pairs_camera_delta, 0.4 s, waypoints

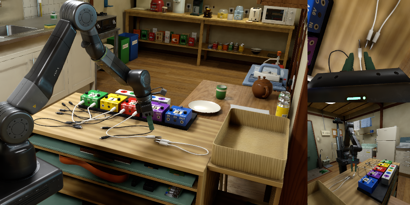R -12 101 1522, 21 90 39, 10 37 -92, 28. Base. Camera 720, 5 -93 -37

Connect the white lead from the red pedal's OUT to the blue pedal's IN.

position x=-3 y=+44 z=+14 rotation rx=-0.3 ry=+1.6 rz=+0.9 | base forward=+0 left=+0 turn_left=+0.0
